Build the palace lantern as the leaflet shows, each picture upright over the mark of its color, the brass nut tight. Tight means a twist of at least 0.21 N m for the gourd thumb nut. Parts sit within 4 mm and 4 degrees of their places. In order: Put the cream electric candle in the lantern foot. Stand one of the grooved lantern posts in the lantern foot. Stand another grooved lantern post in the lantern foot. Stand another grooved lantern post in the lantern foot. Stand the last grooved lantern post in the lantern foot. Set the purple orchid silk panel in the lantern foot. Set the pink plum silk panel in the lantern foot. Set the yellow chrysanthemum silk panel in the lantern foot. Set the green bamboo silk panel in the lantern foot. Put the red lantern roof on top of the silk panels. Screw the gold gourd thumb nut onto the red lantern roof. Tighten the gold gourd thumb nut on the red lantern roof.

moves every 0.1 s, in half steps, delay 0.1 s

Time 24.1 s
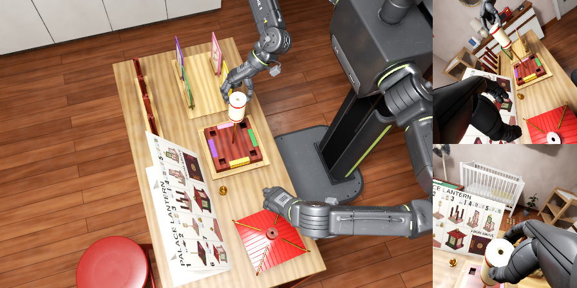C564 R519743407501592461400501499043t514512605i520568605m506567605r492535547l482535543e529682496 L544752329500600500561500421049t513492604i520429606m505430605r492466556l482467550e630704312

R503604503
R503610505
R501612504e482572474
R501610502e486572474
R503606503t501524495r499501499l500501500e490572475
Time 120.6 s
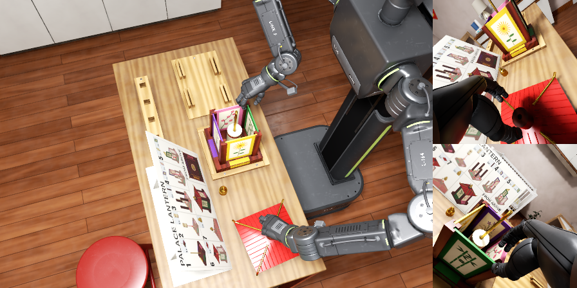C564 R530768422494600499406494467033t513516605i520562606m505562605r492533553l482533547e532677480 L547798323500600500571500430054t513494604i520427606m505427605r492466556l482467550e625715312

R457464615501436496500r500500501l500500501e530542736 L501512502
R453464612503432497500r500500501l500500501e560550725
R450466609503430497500l500500501e579550693
R448468602501432498500r500501501l500500501e583540646
R446470595501436498500e574538611
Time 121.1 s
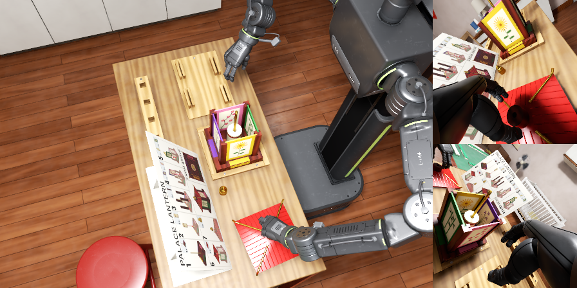C564 R520760447499600499434499425050t513508605i520571606m505571605r492533555l482533549e540685530 L547801323500600500571500430054t513494604i520427606m505427605r492466556l482467550e624717312

R442472594500438500500e558558584
R441474598502438499500l501500501e543576565
R444476601501440498500e533572548
R448480600501448498500e523554531
R458484586502460501500
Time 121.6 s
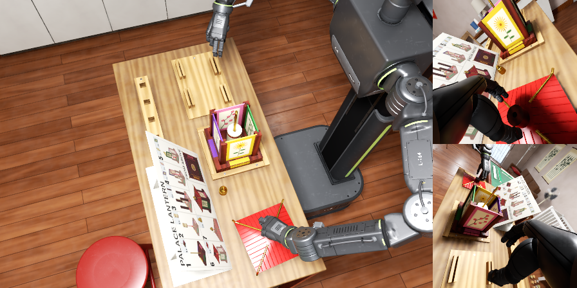C564 R506754468500600499475499403050t513508605i520571606m505571605r492534555l482533550e554698550 L547801323500600500571500430054t513494604i520427606m505427605r492466556l482467550e624717312

R470490566502474501500
R485494541504486499500
R495496519502494499500
hold
hold
